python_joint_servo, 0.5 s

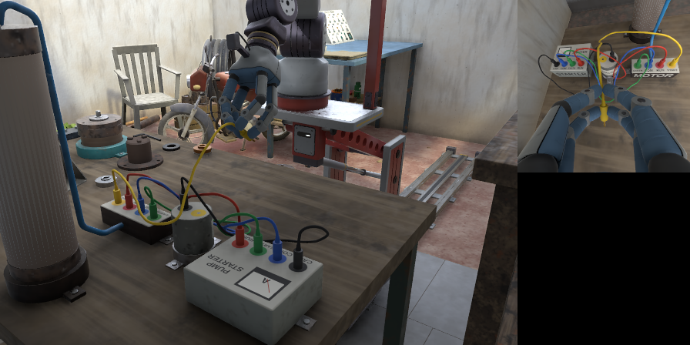R joints -24 21 126 29 -9 81, 826 219 177, 63 19 -75, 11 -98 -16, 0, tips 18 -9 148, 18 6 148, -18 11 146, -18 -11 146. Torso joints 421. Camera 1405 702 395, -73 -57 -38, -61 80 -1
arm.servo_j([-0.413, 0.371, 2.201, 0.498, -0.162, 1.414])
arm.gripper.move(0.000)
arm.move_thumb(0.018, -0.009, 0.148)
arm.move_index(0.018, 0.006, 0.148)
arm.move_middle(-0.018, 0.011, 0.146)
arm.move_ring(-0.018, -0.011, 0.146)
torso.move(0.421)

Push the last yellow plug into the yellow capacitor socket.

arm.servo_j([-0.557, 0.483, 2.119, 0.862, -0.630, 1.231])
arm.move_thumb(0.018, 0.010, 0.139)
arm.move_index(0.018, -0.022, 0.132)
arm.move_middle(-0.018, -0.011, 0.136)
arm.move_ring(-0.018, 0.010, 0.136)
